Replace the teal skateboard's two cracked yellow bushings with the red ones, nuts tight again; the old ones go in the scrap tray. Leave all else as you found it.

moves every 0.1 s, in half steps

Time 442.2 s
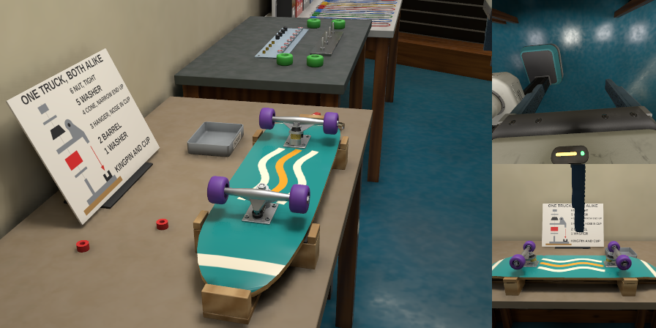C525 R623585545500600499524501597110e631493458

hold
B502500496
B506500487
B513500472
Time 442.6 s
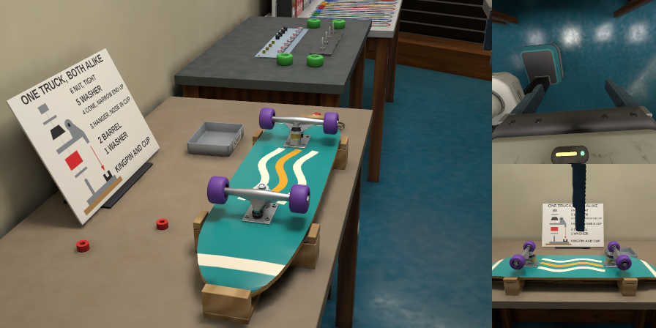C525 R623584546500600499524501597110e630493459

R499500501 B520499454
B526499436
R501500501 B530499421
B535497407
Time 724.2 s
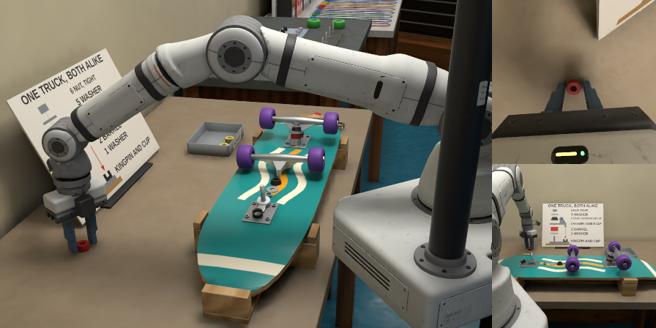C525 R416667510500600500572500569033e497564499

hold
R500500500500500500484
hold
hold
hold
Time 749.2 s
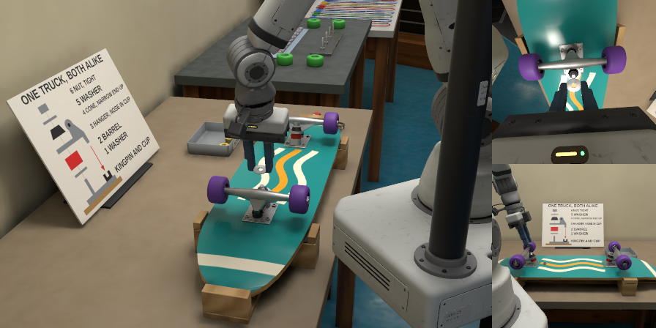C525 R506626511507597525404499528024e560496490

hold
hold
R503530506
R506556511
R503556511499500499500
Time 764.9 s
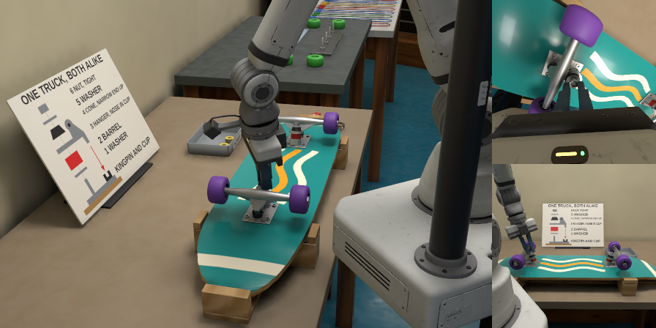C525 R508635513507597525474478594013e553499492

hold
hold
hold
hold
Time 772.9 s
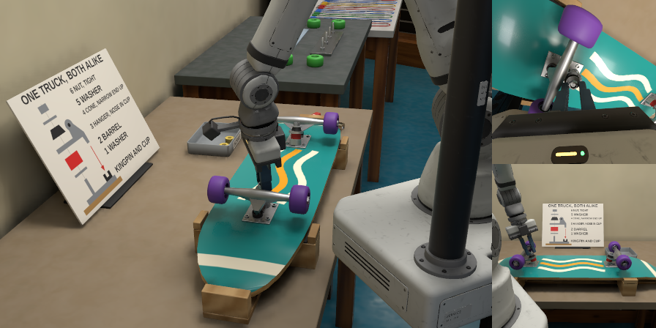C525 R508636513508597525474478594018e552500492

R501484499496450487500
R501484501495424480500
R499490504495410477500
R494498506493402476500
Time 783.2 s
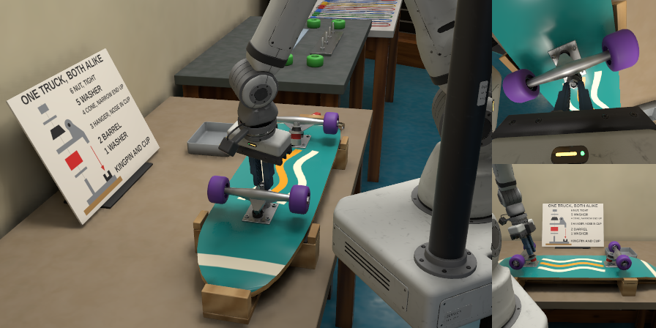C525 R508636514507596525421490561013e552500492

R503502494507616530500
R501502496508610528500
R500500497505574520500
R499500499501532510510
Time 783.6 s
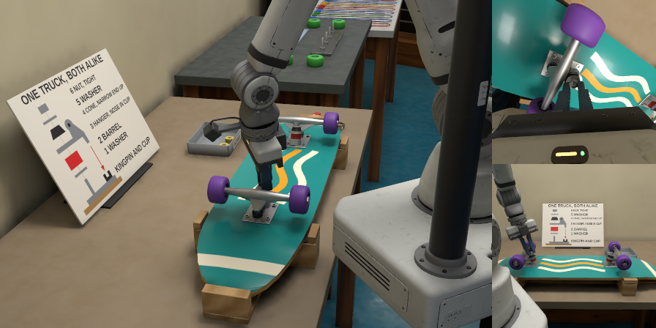C525 R508636513508596525474478594013e552500492

R497500500500508503505
R500500500499498499500
R501494499497470491500
R500484500496438484500
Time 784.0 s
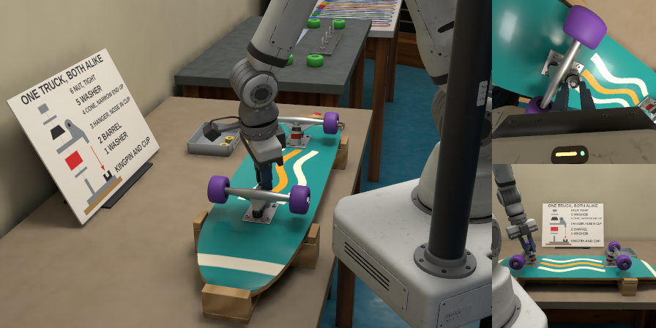C525 R508636513508597525469479593018e552499492

R500484503495416480500
R499492504493406476500
R496498504493402473500
R493500504493402473500
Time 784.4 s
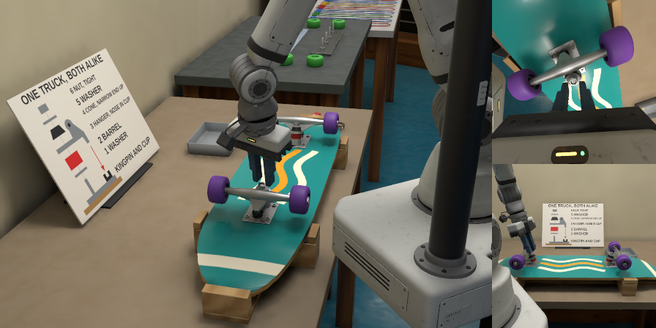C525 R508634514508597525418492556018e554499492

R493500501493402476500
R493500501493400476500
R494500500493400476500
R494500500492400474500
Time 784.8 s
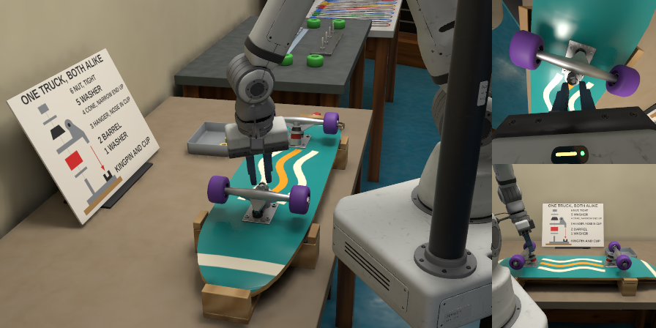C525 R506634514507597525401510490018e553499492

R494500497492402474500
R494502497493406476500
R499508499496436484500
R503516500499472493500
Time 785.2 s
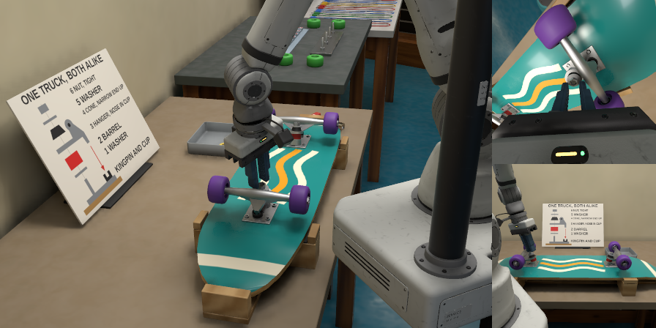C525 R505635514508597525428522434018e552500492

hold
R503506500500500500500
hold
hold
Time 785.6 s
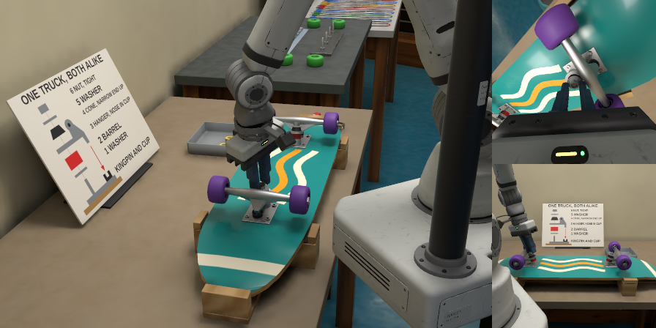C525 R506636514508597525429523434018e551500492

hold
R500500500500500500492
hold
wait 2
R500500500500500500496
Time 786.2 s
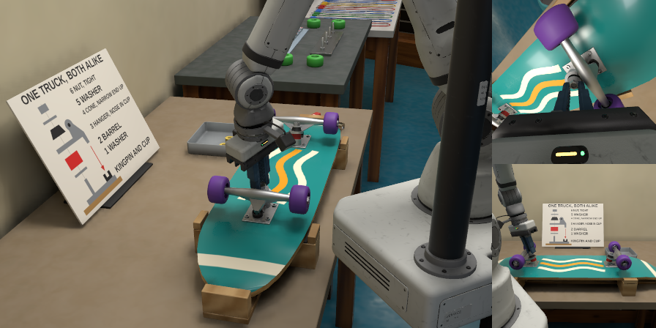C525 R506636514507597525429523433013e551500492

R501500501501528507496
R503498503504572518504
R506498503507604527500
R506498503508614528500
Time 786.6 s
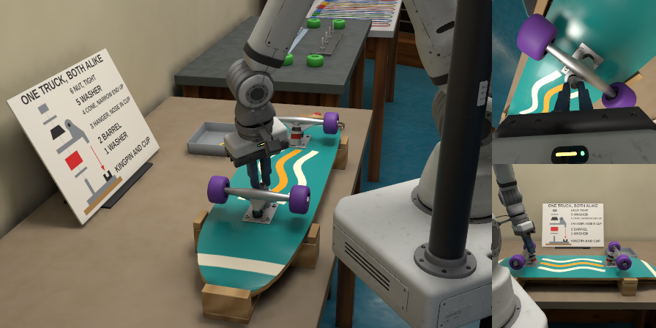C525 R506636514507597524406515469013e551500492

R506500500508616528500
R506500500508616528500
R504500499510616530500
R504500499508616528500
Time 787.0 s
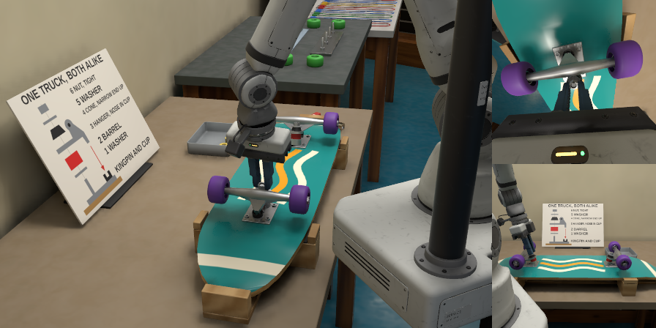C525 R507636514507597525412494547013e551500492

R503500497508616528500
R503500497507614530500
R503500497507586524500
R501500499503544511510
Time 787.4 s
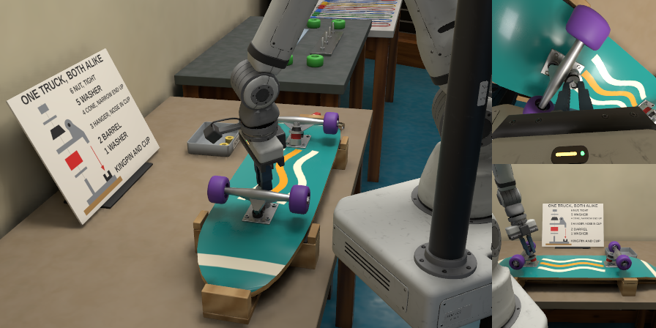C525 R508636513507597525470478593013e552500492

R500500500500512503505
R500500500500502500500
hold
hold
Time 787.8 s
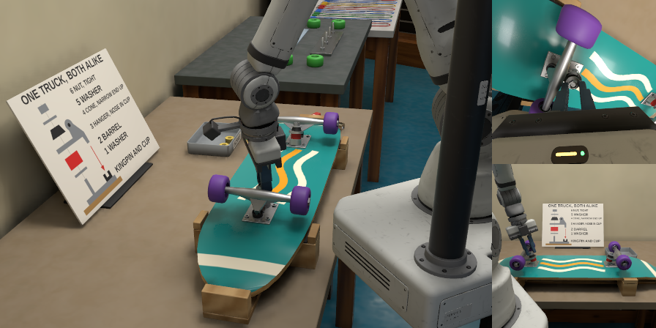C525 R508636514508597525476478594018e552500492

R500494500499480496500
R501486501496448487500
R501484501495422480500
R497490503493408476500
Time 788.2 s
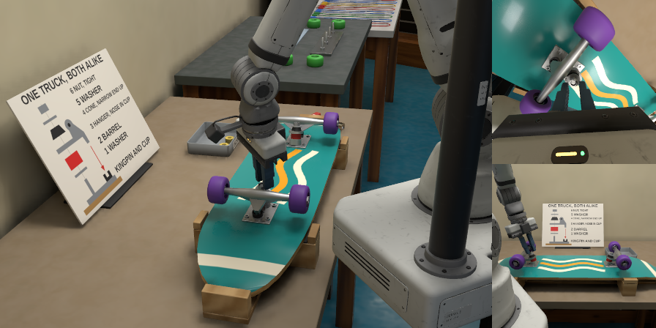C525 R508634514507597525447483583018e554499492

R496496504492404474500
R494500506493402473500
R494500503493400476500
R493500501493400476500
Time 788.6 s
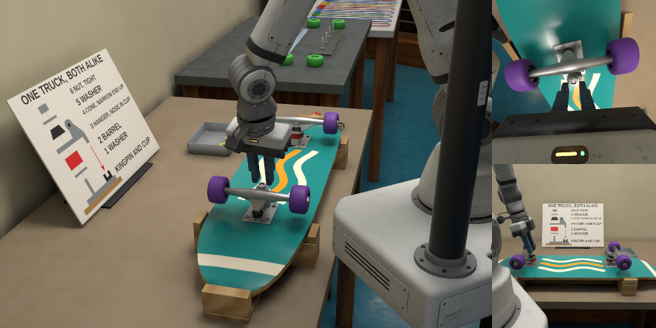C525 R507634514508597525405500530018e553499492

R494500500493400476500
R493500498495400474500
R493500498493400473500
R494500497492402474500
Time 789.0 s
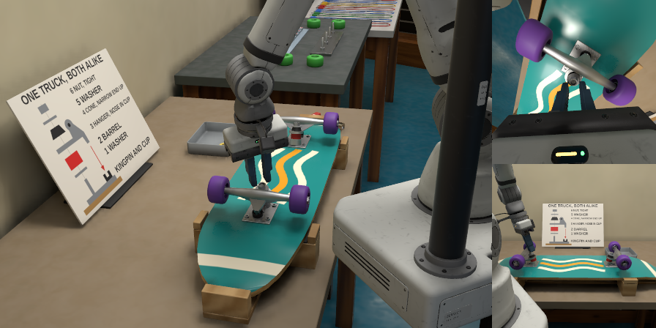C525 R506634514507596525406515470018e552499492

R499506499493426482500
R501514499497462491492
R503514500
R501508501
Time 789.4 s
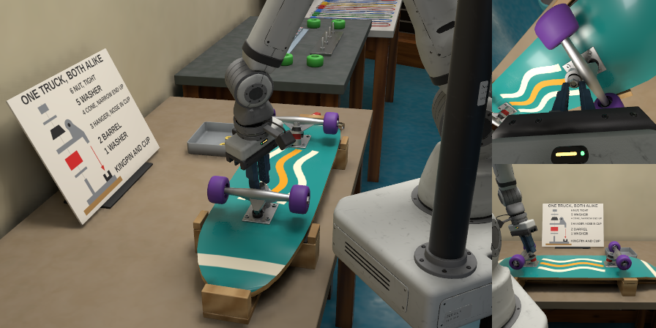C525 R506636514507597525429523433014e551500492

hold
R501502501500502500496
R501502501501530507496
R504502501504572518504
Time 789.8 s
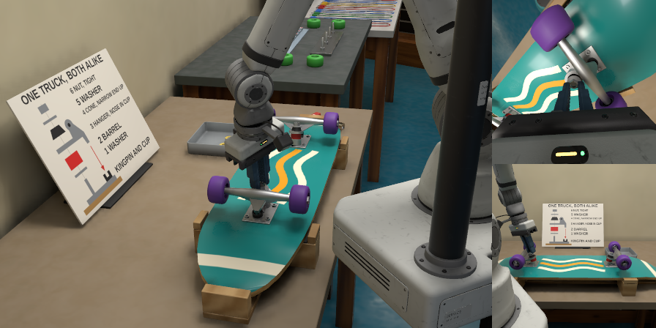C525 R506636514507597525420521443013e551500492

R506502503507604527500
R507502502508616528500
R506502500508618528500
R506502500510618530500
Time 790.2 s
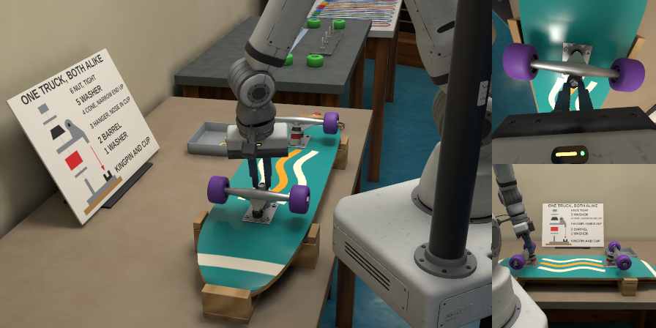C525 R507636514508597525402503518013e551500492

R506504497508618531500
R506504497507618530500
R503504497507618530500
R503504497507618530500
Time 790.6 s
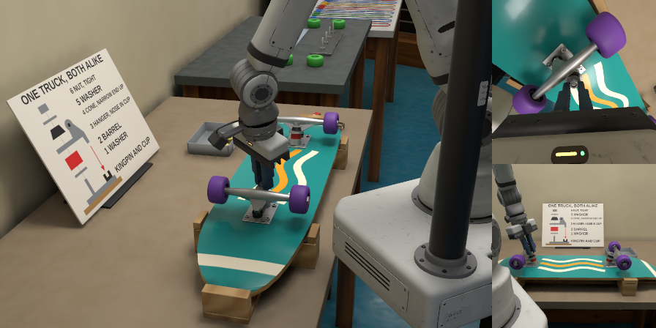C525 R508636514508597525438485577013e552499492

R500504497505590523500
R500504500503546511510
R500502500501514504505
hold
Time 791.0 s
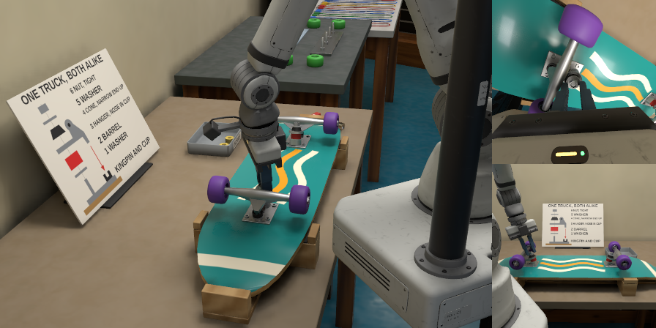C525 R508636514507597525475477594022e552500492

hold
R500502500
R500496500497480494500
R500486500496450487500
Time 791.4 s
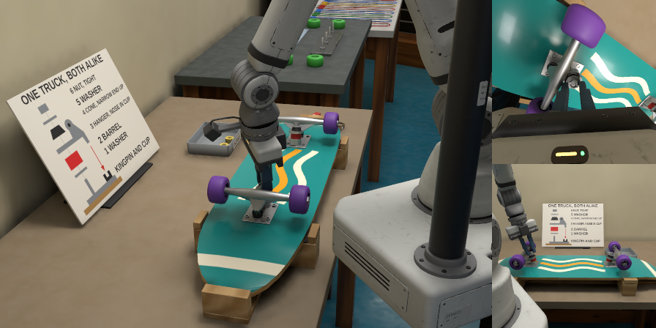C525 R508636514508597525471478593018e552500492

R499484501495422480500
R497490503495408477500
R496496504495402474500
R496498504493402473500
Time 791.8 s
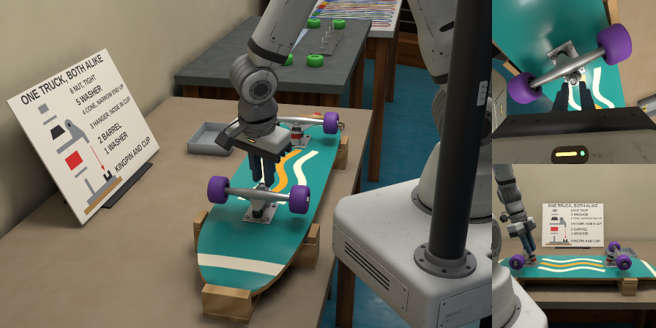C525 R508634514508596525416493553018e554499492

R494500503492402474500
R493500501492402474500
R493500501493400476500
R494500500493400476500
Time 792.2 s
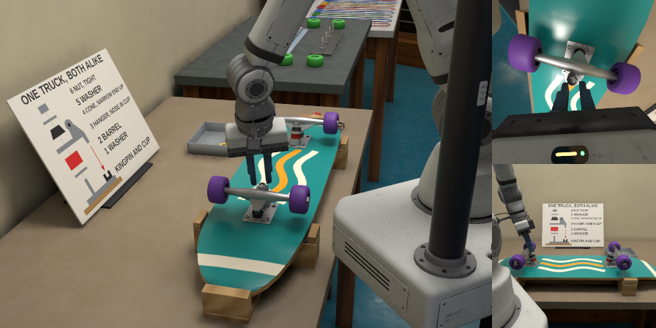C525 R506634514507597525401511487018e553499492

R494500497493400476500
R494502497495402474500
R497506497495424480500
R500514500496462490492
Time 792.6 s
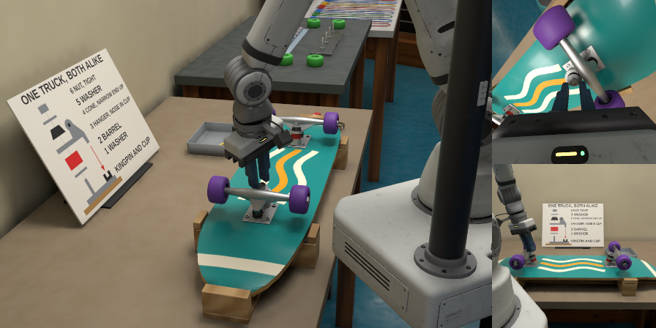C525 R505635514508597525428523434018e552500492

R503514503
hold
R503506500500502500495
hold
R504504501501528507500
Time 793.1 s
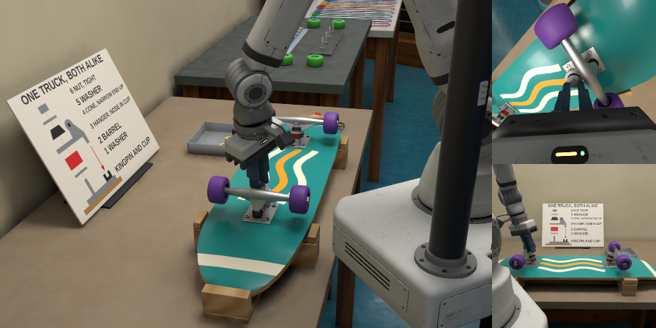C525 R506636514507597525429522433013e551500492

R506504503507572518500
R507504502508606526500
R507504502508616528500
R506506500507618530500
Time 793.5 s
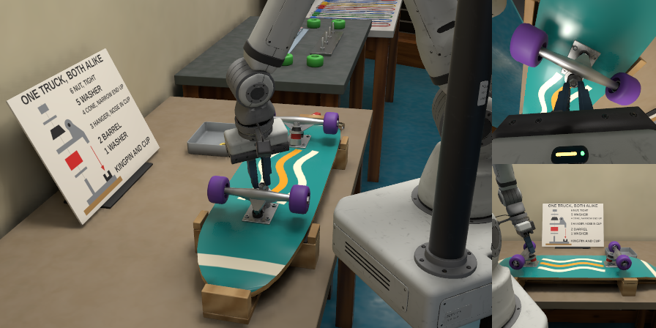C525 R506636515508596525403513478013e551500492

R507506499508618531500
R506506497508618531500
R504506496507618530500
R504506496507618530500
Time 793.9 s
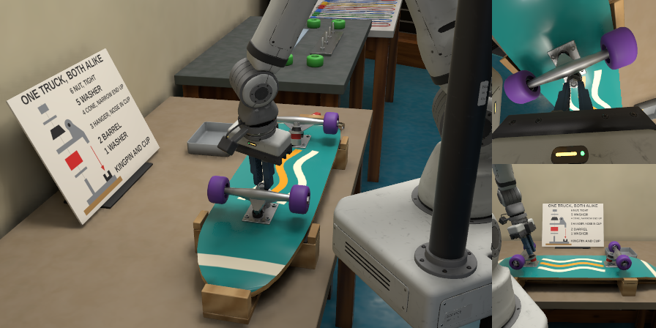C525 R508636514507596525417492555013e552499492

R501506496507618530500
R500506497505590523500
R499506499503546511500
R499506501501514504500
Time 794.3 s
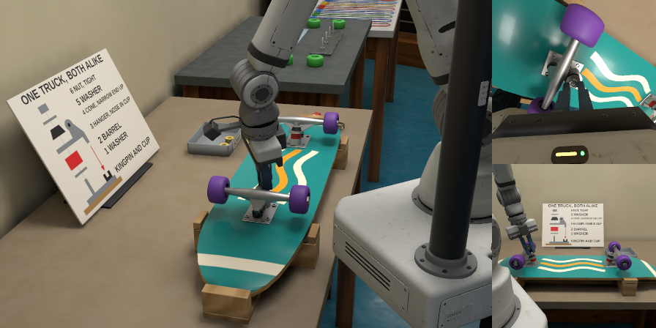C525 R508636513508596525474478594013e552499492

hold
hold
R499500501500500500500
hold
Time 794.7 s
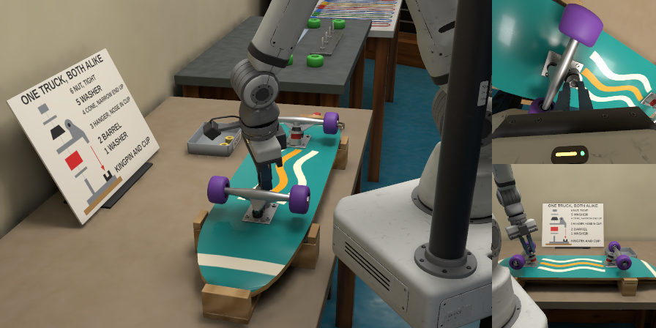C525 R508636513508597525475478594013e552499492

hold
hold
R499500501500500500510
R499500501500500500505
hold
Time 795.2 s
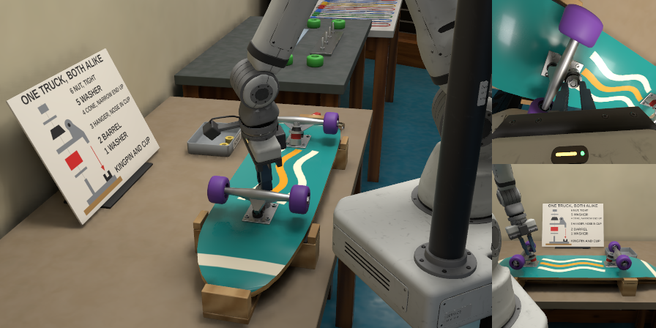C525 R508636514508597525474478594019e552499492

hold
R501500499500498500500
R500494500497472494500
R500488500495442486500
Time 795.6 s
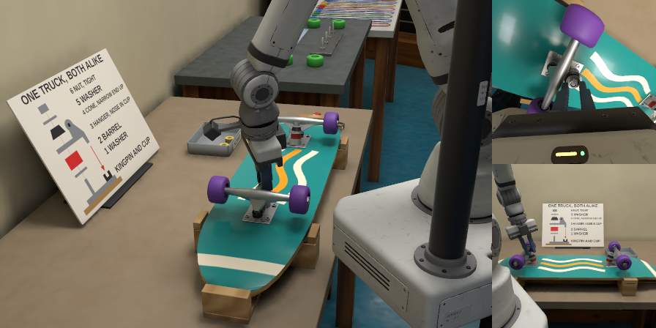C525 R508636513508597525472478594018e552499492

R500488503495418480500
R499494504493406476500
R494498506495402474500
R493500504495402474500
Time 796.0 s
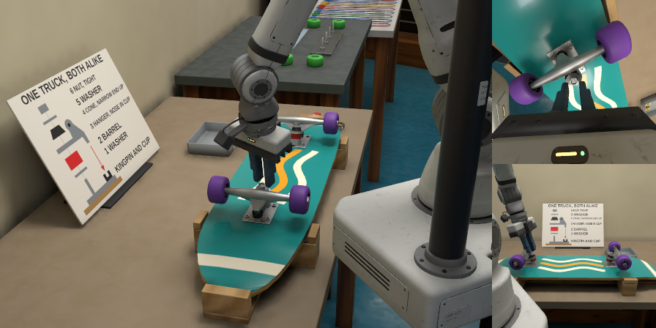C525 R508634514508597524423490563018e554499492

R493500501493400476500
R494500500492400474500
R494500500493400473500
R494500500495402474500
